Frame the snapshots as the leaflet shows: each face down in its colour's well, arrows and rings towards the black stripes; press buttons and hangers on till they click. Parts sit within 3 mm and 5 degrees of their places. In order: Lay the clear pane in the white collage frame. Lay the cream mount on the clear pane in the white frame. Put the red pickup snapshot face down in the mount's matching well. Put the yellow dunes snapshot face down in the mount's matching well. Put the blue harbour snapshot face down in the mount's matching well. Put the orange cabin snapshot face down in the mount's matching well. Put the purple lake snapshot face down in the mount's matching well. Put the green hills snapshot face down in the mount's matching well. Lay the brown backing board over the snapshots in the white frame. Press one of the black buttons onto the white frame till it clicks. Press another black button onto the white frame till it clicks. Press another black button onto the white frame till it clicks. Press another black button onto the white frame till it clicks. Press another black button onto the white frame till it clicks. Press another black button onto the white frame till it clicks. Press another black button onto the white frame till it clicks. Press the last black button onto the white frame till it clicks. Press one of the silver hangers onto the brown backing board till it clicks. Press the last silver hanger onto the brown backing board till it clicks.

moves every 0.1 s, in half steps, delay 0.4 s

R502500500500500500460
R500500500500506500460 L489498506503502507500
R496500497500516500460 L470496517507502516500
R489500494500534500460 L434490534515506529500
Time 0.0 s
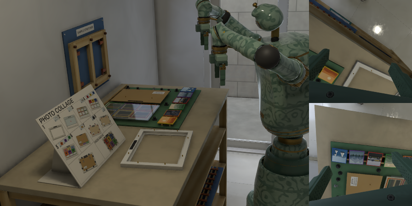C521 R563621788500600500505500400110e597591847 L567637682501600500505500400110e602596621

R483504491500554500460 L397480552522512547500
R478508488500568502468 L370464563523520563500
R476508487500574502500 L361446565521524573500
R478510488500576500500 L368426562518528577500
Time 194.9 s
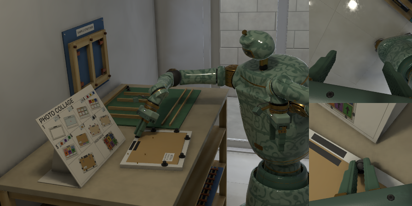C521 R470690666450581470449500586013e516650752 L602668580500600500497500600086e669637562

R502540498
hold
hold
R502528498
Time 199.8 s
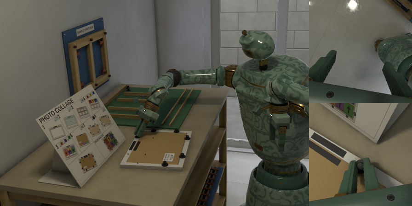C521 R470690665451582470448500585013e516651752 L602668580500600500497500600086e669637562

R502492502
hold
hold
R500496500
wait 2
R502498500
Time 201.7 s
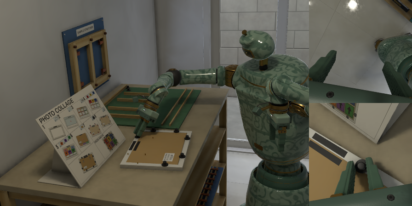C521 R470690665451582470448500585021e516650752 L602668580500600500497500600086e669637562

R499448526500506502500
R493440560500512502500
R486452595498518502500
R483472619498524502500
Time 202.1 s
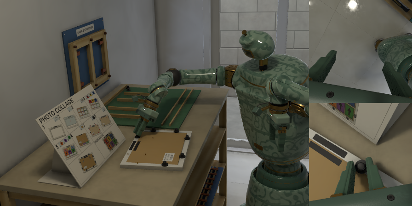C521 R470688665451582470448500585021e516650752 L602668580500600500497500600086e669637562

R483484631500526502500
R485490632499526504500
R485494632499526504500
R483496633502526502500
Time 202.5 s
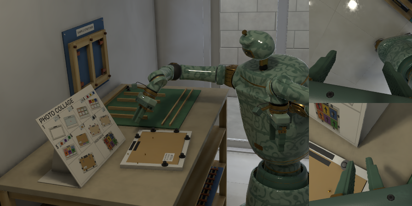C521 R468677680447581474457500590021e518645760 L602668580500600500497500600086e669637562

R482496635502526502500
R485496634501526504500
R485496634501526504500
R485496634502526502500
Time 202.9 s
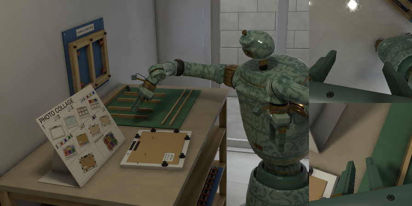C521 R464675708441579484475500597021e524645780 L602668580500600500497500600086e669637562

R485496632500526502500
R487498634501526504500
R487498634501526504500
R485496634501526504500
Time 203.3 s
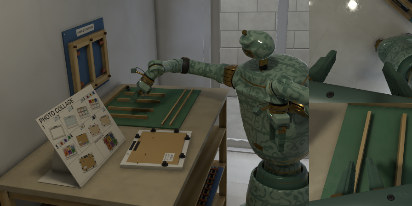C521 R460675737437578496493500600021e535647795 L602668580500600500497500600086e669637562

R485498634501526504500
R487500634503526505500
R489500632503526505500
R488500630501526504500
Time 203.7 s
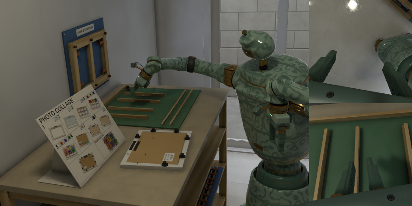C521 R457674765436576508512500599021e545648806 L602668580500600500497500600086e669637562

R487500632502526502500
R489502634504528503500
R489504632503526505500
R488508630503526505500
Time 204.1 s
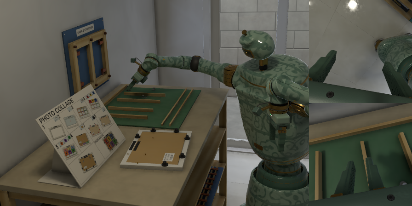C521 R454674794436574521531499595021e553649811 L602668580500600500497500600086e669637562

R489518620503524505500
R490530604504520503500
R493536568502514502500
R497538526
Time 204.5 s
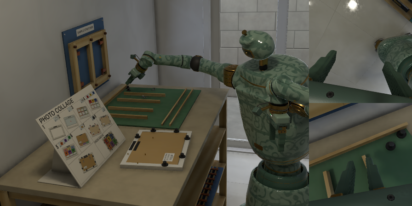C521 R451675822440573534549499587021e555649812 L602668580500600500497500600086e669637562

R500526502
hold
hold
hold
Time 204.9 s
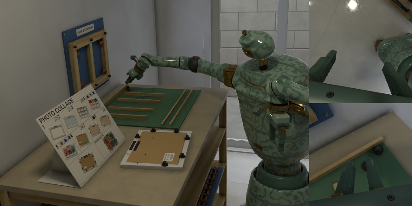C521 R449682841444571542560499580021e551650810 L602668580500600500497500600086e669637562

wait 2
R500500498
R501500496
hold
R502498500
hold
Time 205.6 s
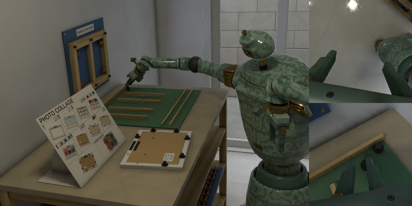C521 R449685841444571542560499580021e552650811 L602668580500600500497500600086e669637562

hold
R499508508
R497522518502502500500
R496528520
R499526516500502502500
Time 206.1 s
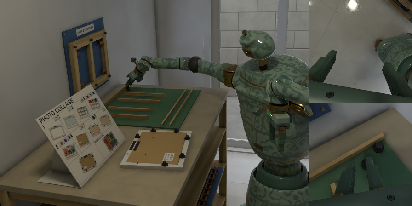C521 R449685840444571542560499580021e552650811 L602668580500600500497500600086e669637562

R500522508
R502518502
R500510500
hold
